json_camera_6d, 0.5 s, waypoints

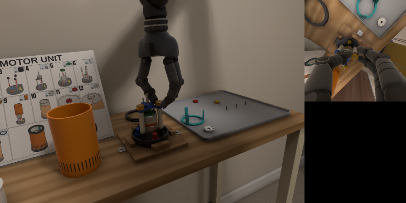R 23 -8 556, 7 94 32, 86 11 -50, 14, tips 0 -21 175, 15 12 178, -15 18 178. Base. Camera 307, -7 -94 -32
{"arm": {"position": [0.023, -0.008, 0.556], "rotation": [0.508, -0.314, 0.802, 0.858, 0.106, -0.502], "gripper": 0.014, "thumb": [0.000, -0.021, 0.175], "index": [0.015, 0.012, 0.178], "middle": [-0.015, 0.018, 0.178]}, "base": [0.000, 0.000, 0.000]}

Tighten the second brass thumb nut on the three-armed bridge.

{"arm": {"position": [0.023, -0.007, 0.551], "rotation": [0.936, -0.174, 0.307, 0.345, 0.279, -0.896], "gripper": 0.000, "thumb": [0.000, 0.005, 0.164], "index": [0.015, -0.010, 0.169], "middle": [-0.015, -0.005, 0.168]}, "base": [0.000, 0.000, 0.000]}
